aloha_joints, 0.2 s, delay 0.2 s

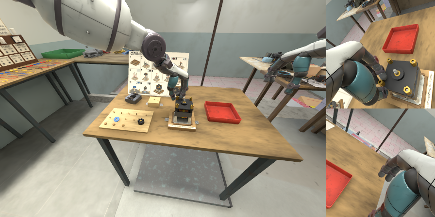R joints -12 105 64 108 83 -71 37, 727 -448 219, -1 0 -100, 100 -5 -1, 90, tips 22 3 153, 34 113 155, 9 113 154. L joints 169 27 -133 108 115 -27 13, 728 -25 140, -1 0 -100, -62 78 1, 16, tips 22 -39 153, 33 -76 155, 9 -76 155. Torso joints 276. Base. Head 4 38. Camera 266 7 418, 79 6 -61, 7 -100 0
[2.954, 0.471, -2.322, 1.889, 2.010, -0.473, 0.230, 0.14, 0.022, -0.039, 0.153, 0.033, -0.076, 0.155, 0.009, -0.076, 0.155, -0.214, 1.834, 1.119, 1.889, 1.445, -1.231, 0.645, 0.75, 0.022, 0.003, 0.153, 0.034, 0.113, 0.155, 0.009, 0.113, 0.154, 0.276, 0.000, 0.000, 0.000, 0.075, 0.661]

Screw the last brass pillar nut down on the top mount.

[2.960, 0.452, -2.276, 1.966, 1.520, -0.640, 1.037, 0.14, 0.022, -0.040, 0.153, 0.033, -0.076, 0.154, 0.009, -0.076, 0.154, -0.216, 1.834, 1.117, 1.889, 1.443, -1.229, 0.645, 0.76, 0.022, 0.003, 0.153, 0.034, 0.114, 0.155, 0.009, 0.113, 0.154, 0.277, 0.000, 0.000, 0.000, 0.074, 0.661]
